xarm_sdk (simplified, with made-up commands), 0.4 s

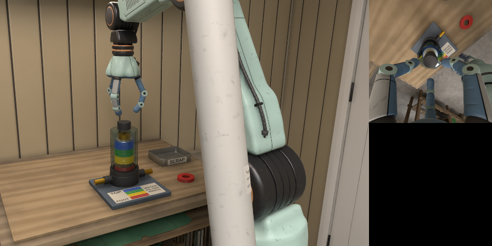R 441 -165 1070, 0 -1 -100, -98 18 0, 53, tips 0 -35 147, 30 17 146, -30 17 146. Base. Camera -232 549 1275, 53 -81 -24, -83 -55 4
arm.set_servo_cartesian([441.2, -165.3, 1069.8, -179.9, -0.5, -100.3])
arm.set_gripper_position(315)
arm.move_thumb(0.0, -34.6, 146.7)
arm.move_index(29.6, 17.3, 146.5)
arm.move_middle(-29.6, 17.2, 146.5)
base.move(0.0, 0.0, 0.0)

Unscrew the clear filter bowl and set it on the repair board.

arm.set_servo_cartesian([441.6, -165.7, 1035.0, -179.9, -0.5, -100.3])
arm.move_thumb(0.0, -34.8, 146.8)
arm.move_index(30.2, 17.0, 147.2)
arm.move_middle(-30.2, 16.9, 147.2)
base.move(-0.1, 0.0, 0.0)
